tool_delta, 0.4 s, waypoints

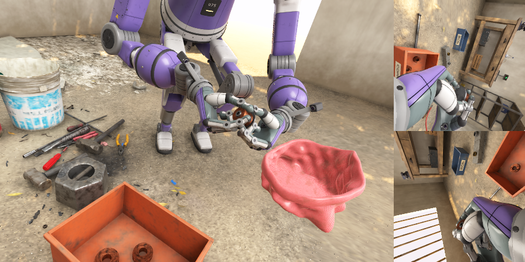R 131 184 384, 79 -34 -51, -21 64 -74, 2, tips 18 34 122, 17 56 122, 7 46 61, -10 43 56. L 135 201 399, -82 -51 -25, 18 -65 74, 14, tips 18 -27 124, 16 -68 125, 7 -45 62, -10 -43 56. Camera 652, 9 52 85, 99 -16 0

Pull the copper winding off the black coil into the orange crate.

R502501499500500500498t502530487i505477489m500499501r500500500 L502499488500500500486t499487497i501515496m500500500r500500500
